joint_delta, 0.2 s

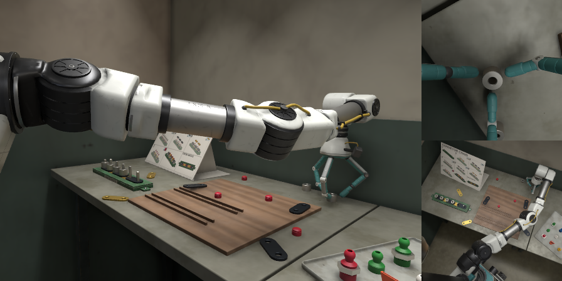R joints -48 70 89 41 -122 101 52, 125 -904 -7, 0 0 -100, 55 84 0, 41, tips 0 -27 167, 23 13 168, -23 14 168. Torso joints 258. Base. Camera -530 -242 285, 92 -37 -13, -37 -93 2

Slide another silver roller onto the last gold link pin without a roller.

R504496492501504495501499t500501500i500500500m500500500 B500500500
